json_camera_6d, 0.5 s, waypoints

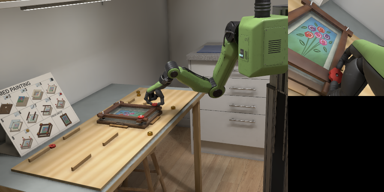R 55 51 1776, 7 95 30, -87 -9 48, 17, tips 17 22 107, 18 65 108, 6 44 65, -10 42 57. Base. Camera 648, -7 -95 -30
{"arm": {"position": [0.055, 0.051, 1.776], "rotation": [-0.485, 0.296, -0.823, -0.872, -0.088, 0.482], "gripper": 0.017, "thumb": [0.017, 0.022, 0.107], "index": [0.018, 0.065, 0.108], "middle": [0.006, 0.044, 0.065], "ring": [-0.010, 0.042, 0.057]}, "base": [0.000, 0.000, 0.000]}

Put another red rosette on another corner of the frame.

{"arm": {"position": [0.057, 0.058, 1.780], "rotation": [-0.378, 0.367, -0.850, -0.921, -0.052, 0.387], "gripper": 0.002, "thumb": [0.016, 0.024, 0.106], "index": [0.018, 0.060, 0.107], "middle": [0.006, 0.044, 0.065], "ring": [-0.010, 0.042, 0.057]}, "base": [0.000, 0.000, 0.000]}
